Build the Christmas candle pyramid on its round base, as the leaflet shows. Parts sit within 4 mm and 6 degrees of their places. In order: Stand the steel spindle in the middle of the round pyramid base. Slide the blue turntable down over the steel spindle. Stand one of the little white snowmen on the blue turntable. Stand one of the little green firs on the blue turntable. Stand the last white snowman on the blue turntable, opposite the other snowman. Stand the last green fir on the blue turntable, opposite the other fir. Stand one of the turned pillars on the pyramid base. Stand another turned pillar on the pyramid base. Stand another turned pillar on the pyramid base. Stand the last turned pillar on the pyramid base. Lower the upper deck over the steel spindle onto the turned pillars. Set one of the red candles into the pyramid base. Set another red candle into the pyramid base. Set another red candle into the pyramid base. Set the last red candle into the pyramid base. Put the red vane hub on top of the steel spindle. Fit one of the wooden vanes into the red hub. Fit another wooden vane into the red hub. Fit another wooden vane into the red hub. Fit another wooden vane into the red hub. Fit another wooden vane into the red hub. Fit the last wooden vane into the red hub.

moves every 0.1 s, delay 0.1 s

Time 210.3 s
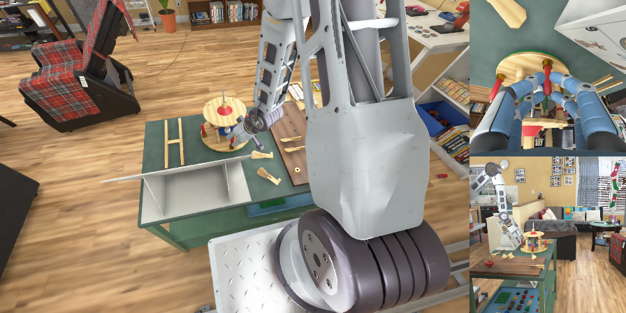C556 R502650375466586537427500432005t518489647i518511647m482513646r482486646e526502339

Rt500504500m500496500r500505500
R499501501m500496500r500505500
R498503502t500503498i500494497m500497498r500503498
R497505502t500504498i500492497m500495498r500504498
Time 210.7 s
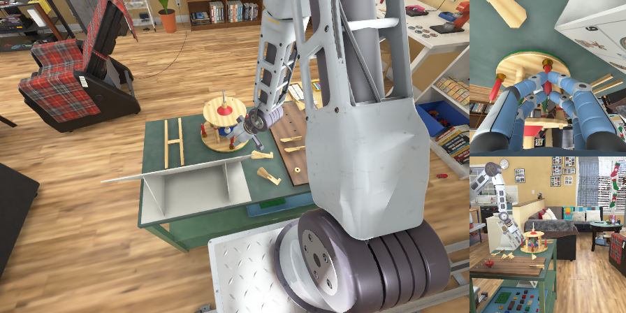C556 R501650375465586537427500432000t518494647i518507648m482510647r482491647e526502339

R498507501t500504498i500493497
R499508500i500493497r500504498
R499509500
R500508500m500496498
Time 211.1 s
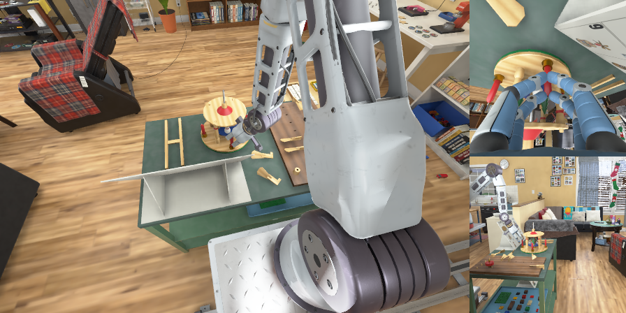C556 R501652375465586537427500432000t518494647i518506647m482509646r482491646e525504341

R500507499i500494497
Rt500503498
Ri500495497m500496499
R500504500r500505499
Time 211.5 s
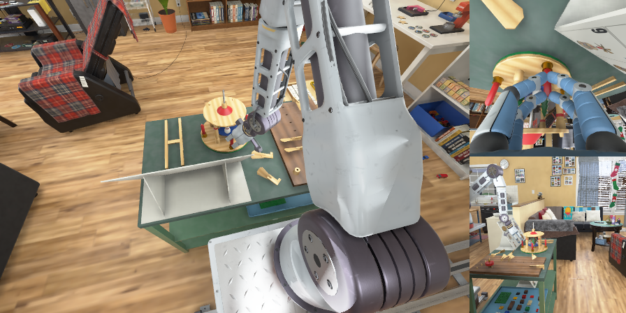C556 R501653375465586538427500432000t518493647i518505647m482509645r482490646e525506342

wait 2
R500502500t500499499i500500499m500499500r500501500
R500501499t500492500i500508500m500504501r500496501
R502497498t500488500i500513500m500508501r500492501
R505492495t500496501i500505501m500501501r500499501
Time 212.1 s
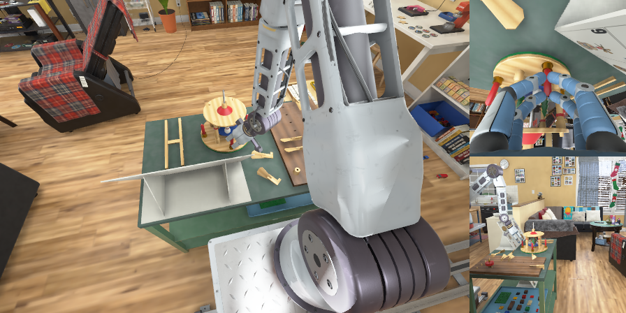C556 R501653375465586538427500432000t518491646i518507646m482510646r482490646e525505342

R511488492501497499500t500498500i500504500m500502500r500498500
R517488490502493498500t500497500i500504500m500504500r500496500
R525489491504486496500t500492500i500508500m500509500r500492500
R532491493507477495500t500491500i500510500m500511500r500489500
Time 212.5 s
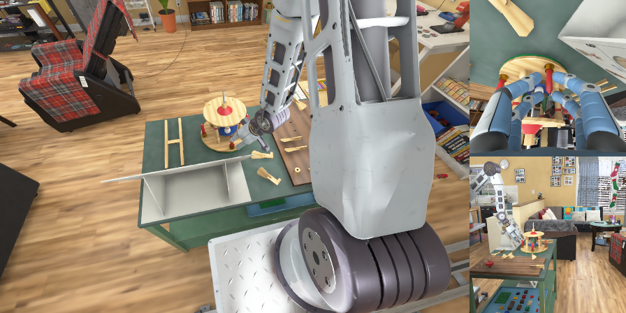C556 R507648371464586537432503427018t518483646i518517647m482516646r482484647e530501339

R536492497510469493500t500490500i500511500m500512500r500488500
R538493500512465492500t500490500i500511500m500512500r500488500
R538493502512463491500t500489500i500512500m500512500r500488500
R539493502513462490500t500489500i500512500m500511500r500489500
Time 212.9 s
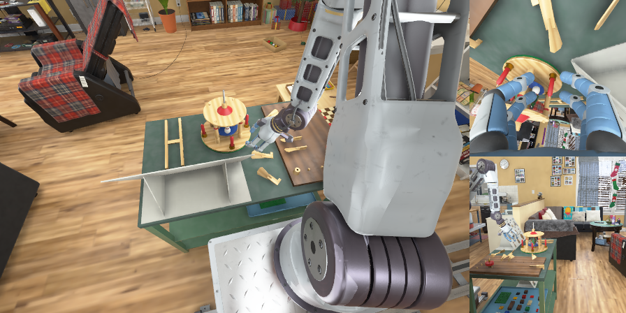C556 R520645370458585532467519407040t518472647i518528647m482528647r482472647e546498337

R538493502513462490500t500491500i500510500m500509500r500490500
R538494502513463491500m500506500r500494500
R538496502513463491500
R538498502513463490500
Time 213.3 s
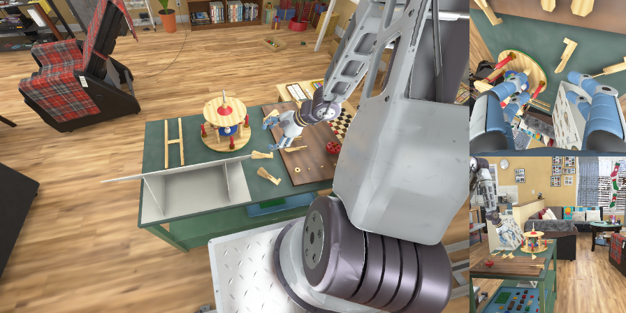C556 R537642371454585524525539411064t518460647i518540647m482539647r482460647e561497334

R537499502513463489500
R538500502513462490500
R538500502513462490500
R538500502512463489500
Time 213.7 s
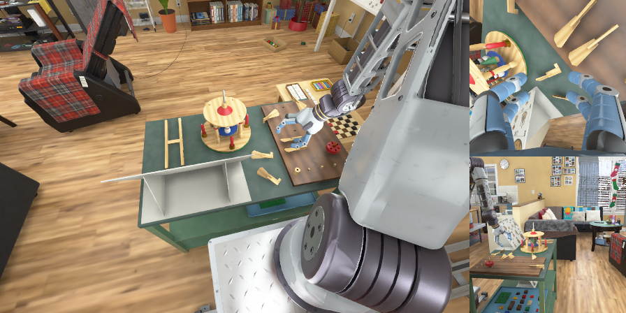C556 R554642372455588516573546449065t518459647i518541647m482540647r482460647e571497332

R537500502511463489500
R537501502511462489500
R537501501510462489500
R536502501509462489500
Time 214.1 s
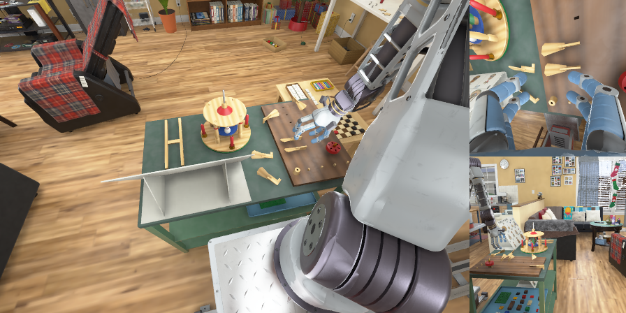C556 R573642372464593507593535514065t518459647i518541647m482541647r482460647e577499330

R536505502509462489500
R536507502508462489500
R536508502506462488500
R536509502505461488500
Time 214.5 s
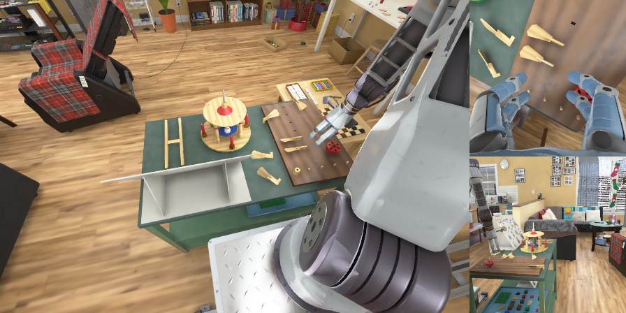C556 R589644373477597502572516567065t518459647i518541647m482541647r482460647e581501330

R535510502504462488500
R534510501503463488500
R529508501502468490500
R523507501501475492500
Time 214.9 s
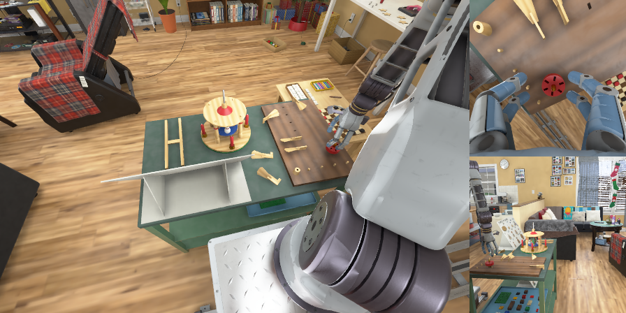C556 R603648373491600500531503595065t518459647i518541647m482541647r482460647e585504332

R515504501501484494500
R507502501501492497500
R502501500500497499500
hold
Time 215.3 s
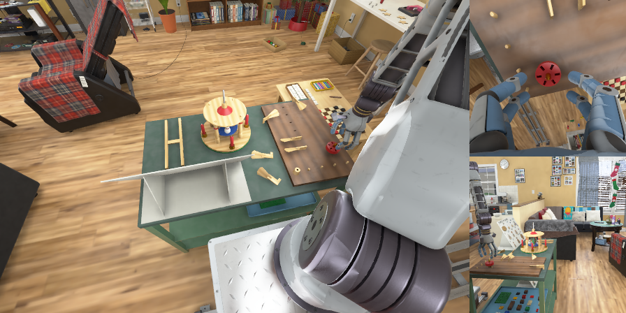C556 R610650374500600500505500600065t518459647i518541647m482541647r482460647e586506332

hold
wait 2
R500503500
R500508500
R499516500
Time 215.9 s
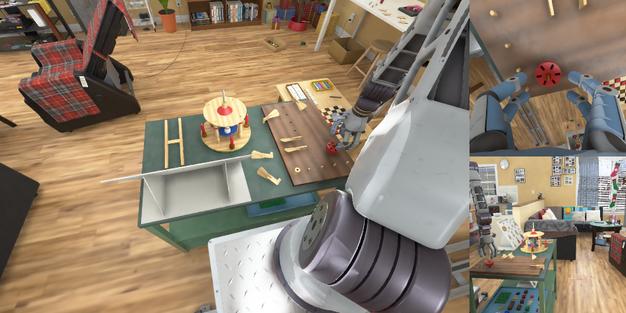C556 R611650374500600500504500600065t518459647i518541647m482541647r482460647e586506332

R499522501
R499524501
R499523500t500502500i500498500m500498500r500502500
R500516500t500505500i500495500m500495500r500505500
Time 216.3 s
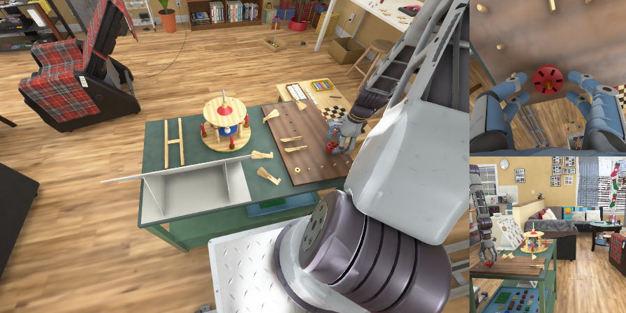C556 R610659374500600500504500600065t518459647i518541647m482541647r482460647e588513336

R500509500t500505500
R500504500t500501500i500499500m500499500r500501500
R500502500t500505499i500493499m500493499r500507499
Rt500501500i500498500m500499500r500502500
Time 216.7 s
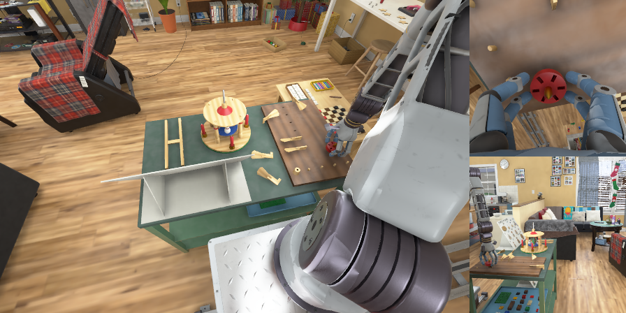C556 R610664374500600500504500600057t518464647i518537647m482537647r482463647e590516338

Rt500503500i500495500m500496500r500504500
Rt500508499i500490498m500490498r500510498
Rt500503500i500497500m500497500r500503500
Rt500504500m500496500r500504500
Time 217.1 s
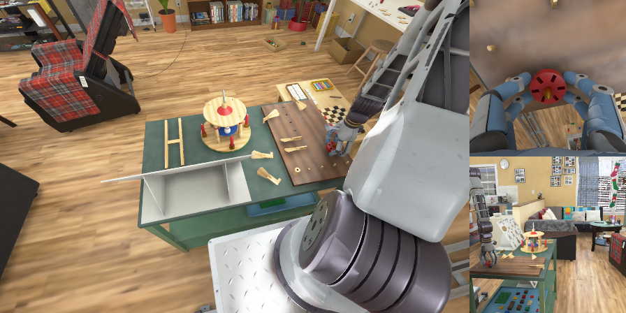C556 R610664374500600500504500600047t518468646i518531646m482531646r482469646e590516338

Ri500494500m500496500r500505500
Rt500509498i500485497m500487497r500513497
Rt500513496i500478493m500480494r500520494
Rt500513496
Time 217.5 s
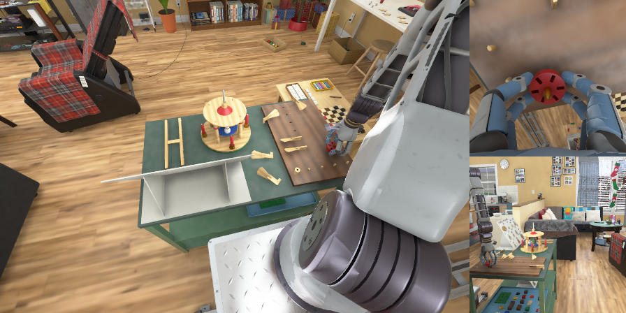C556 R610664374500600500504500600043t519470646i518529647m482528646r482471646e590516338

Ri500480494m500482495
Ri500481495
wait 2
R500499500
R500497500
R500492500
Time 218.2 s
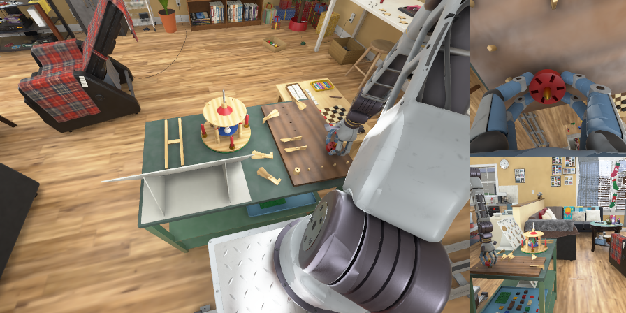C556 R610664374500600500504500600041t519471646i518528646m482528646r482471646e590516338

R499488500
R496483501500498500500
R491478503500496500500
R480475507500491500500
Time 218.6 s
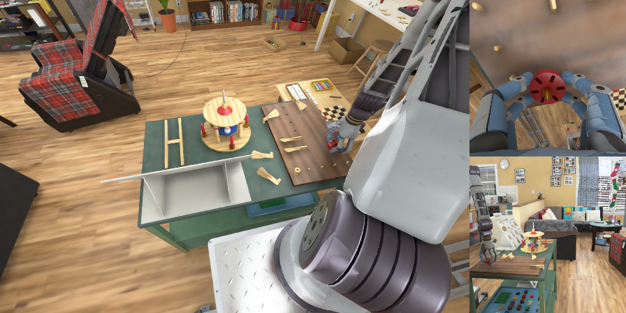C556 R609659374500600500503500600041t519471646i518528646m482528646r482471646e588512336

R469474511500486500500
R458474514500482500500
R451474517500479500500
R447475518500477500500
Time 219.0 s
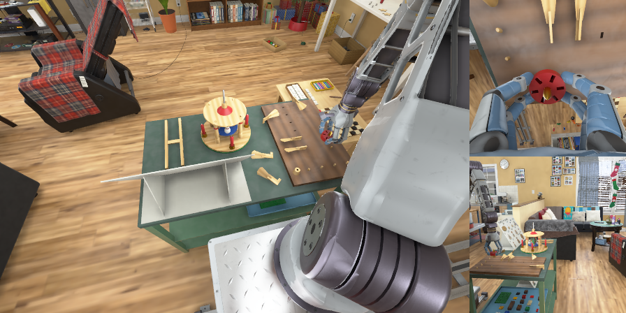C556 R597648379500600500484500599041t519471646i518528646m482528646r482471646e577504335

R447475518499476500500
R447475518500476500500
R447475518500476501500
R447475518500477501500
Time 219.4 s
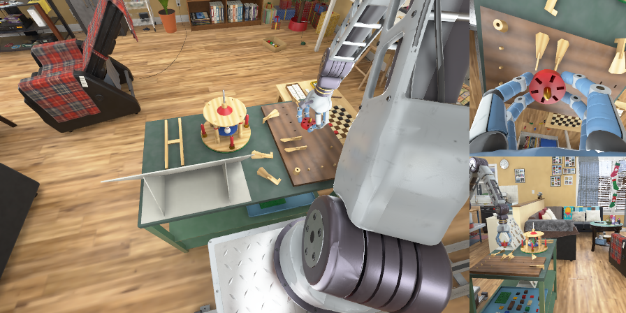C556 R576638385501600500454501589041t519471646i518528646m482528646r482471646e561496334

R447475518500477500500
R447475517500477500500
R447474518500476500500
R447475518500476501500
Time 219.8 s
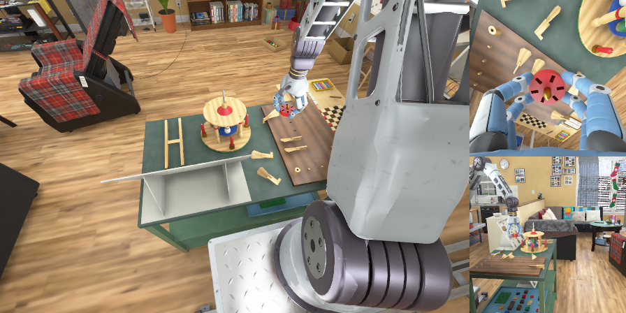C556 R550626394501600500423501564041t519471646i518528646m482528646r482471646e547492331

R447475518500477501500
R447475518500477500500
R447475518500477500500
R447475518500477500500
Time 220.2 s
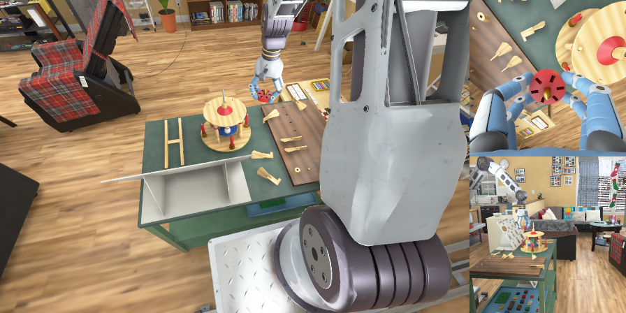C556 R527615402501600500405501532041t519471646i518528646m482528646r482471646e535491330

R448476518500477501500
R452479516500479501500
R459484514500481500500
R470491510500486500500
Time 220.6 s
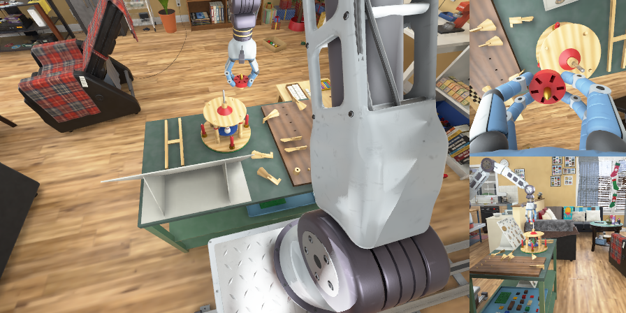C556 R504604410500600500400500498041t519471646i518528646m482528646r482471646e525494331

R481498507500492500500
R491500504500496501500
R497502501
hold
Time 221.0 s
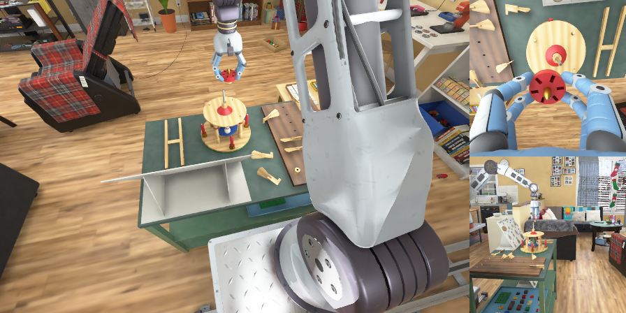C556 R495602413501600500401501483041t519471646i518528646m482528646r482471646e520497332

hold
hold
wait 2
R498499496
R494499491
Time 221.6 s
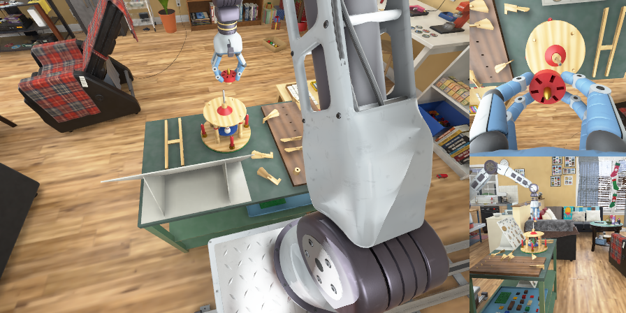C556 R495603413500600500401500483041t519471646i518528646m482528646r482471646e521497333

R490500486
R488501483500500499500
R491502485
R494505491
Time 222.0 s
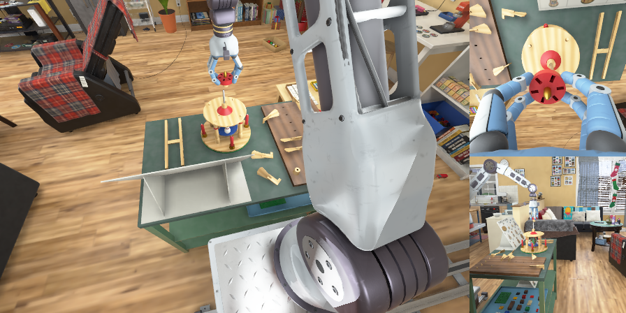C556 R491603407501600500401501483041t519471646i518528646m482528646r482471646e519494329

R497508496
R499508499
R501506500
R500504500
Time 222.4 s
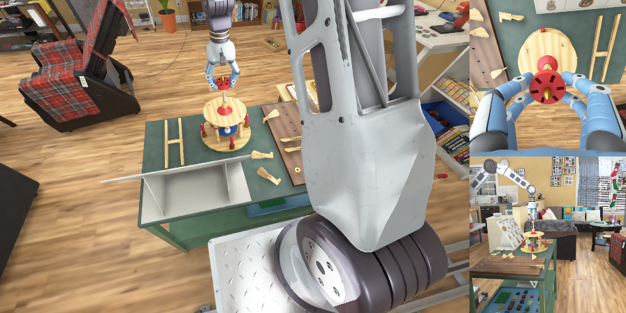C556 R489605405501600500401501483041t519471646i518528646m482528646r482471646e518494329

R500502500
Ri501481494m501483496r501520494
hold
hold
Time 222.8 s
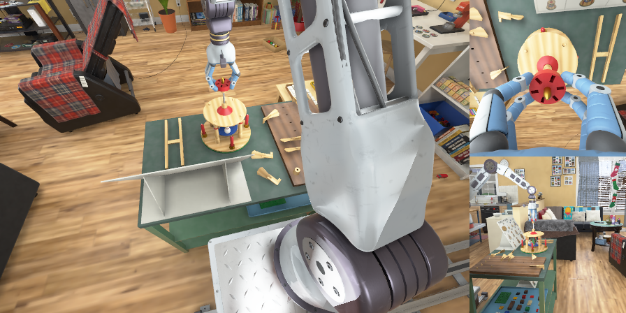C556 R490606405501600500401501483041t519471646i518528646m482528646r482471646e518494329

hold
R500503500
R500506500
R500508500
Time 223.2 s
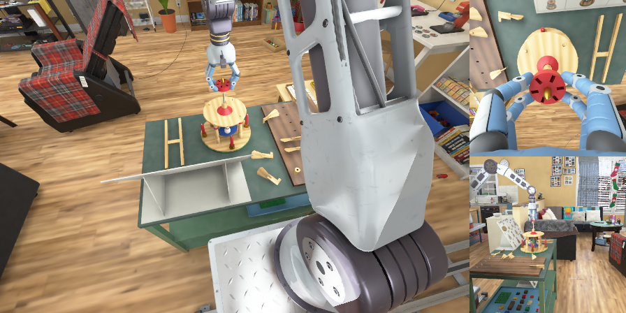C556 R490607405501600500401501483041t519471646i518528646m482528646r482471646e518495329

R500507500t500509498i501485496m501487497r501515496
R500504500t500503499i500495499m500495499r500505499
Rt500499500i500501500m500501500r500499500
hold
Rt500499500m500501500
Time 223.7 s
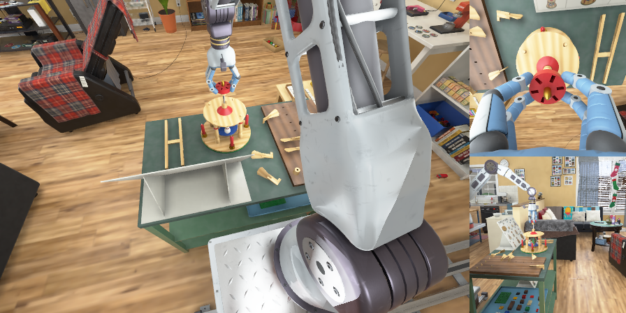C556 R490609405501600500401501483044t519470646i518530646m482529646r482470646e517496330

Ri500501500r500499500
Rt500497500i500503500m500503500r500497500
Rt500493500i500508500m500508500r500493500
Rt500493500m500508500r500493500
Rt500496500i500505500r500495500
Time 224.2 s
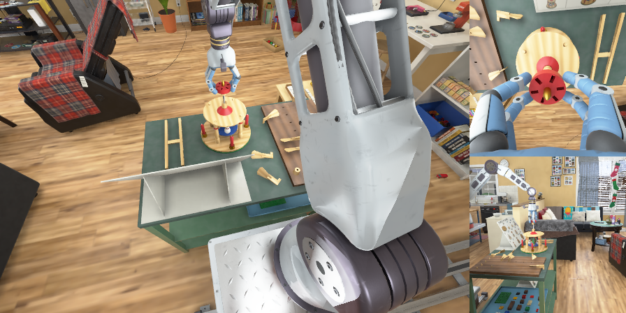C556 R490610405501600500401501483051t519466646i518533646m482532646r482467646e517496330

Rm500502500
hold
hold
R500498500
R500495499t500502500i500498500m500499500r500502500
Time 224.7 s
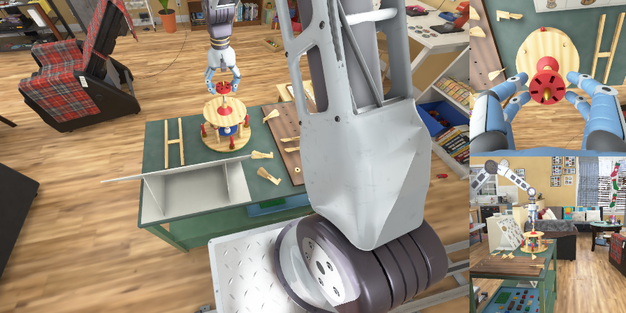C556 R490610405501600500401501483060t519462646i518538646m482538646r482462646e517496330

R500489498t500505501i500495501m500495501r500505501
R501483495501501500500t500508500i500491500m500492500r500508500
R502477487502504500500t500510500i500490500m500490500r500510500
R503473478504508500500t500503499i500495499m500495499r500505499
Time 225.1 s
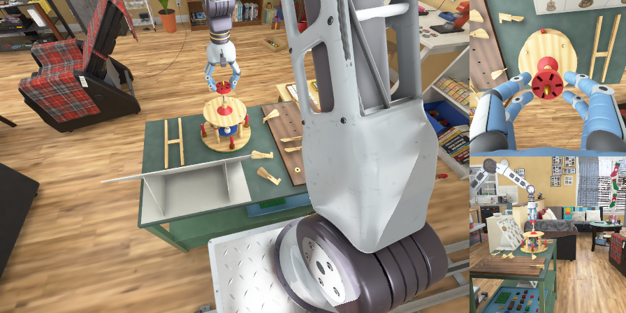C556 R490604403501600501401501485048t519468646i518532647m482532647r482468647e518493328

R507475467506515500500t499500500i500499500m500499500r500501500
R511479458508520500500t500502500i500498500m500498500r500502500
R518484453510524499500t500502500
R525490453511526498500t500505499i500492498m500492498r500508498
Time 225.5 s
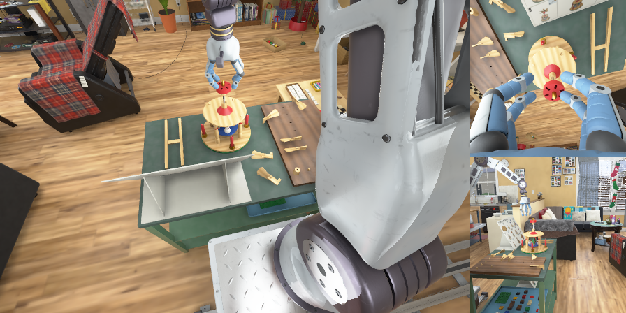C556 R494594388503599512400501509040t519472646i518528646m482528646r482472646e522480311

R529501459511527497500t500501500i500499500m500499500r500501500
R530511467510527496500t500501500i500498500m500498500r500502500
R529523477509526495500t500504499i500494499m500494499r500506499
R525533485509526494500t500499501i500501501m500501501r500499501
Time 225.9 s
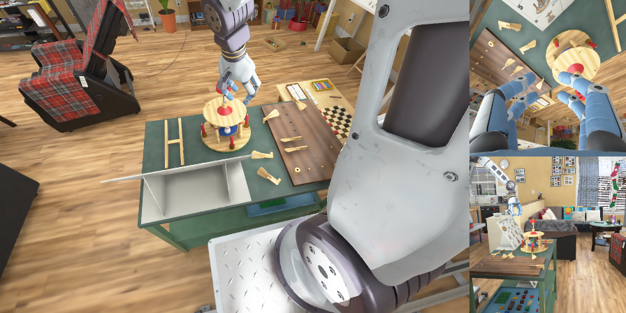C556 R507595372515596525412501548034t519474646i518524646m482525646r482475646e527471294

R521543492508526494500t500499501
R519547496508525493500
R518553500507526491500
R516556502507527491500i500501500
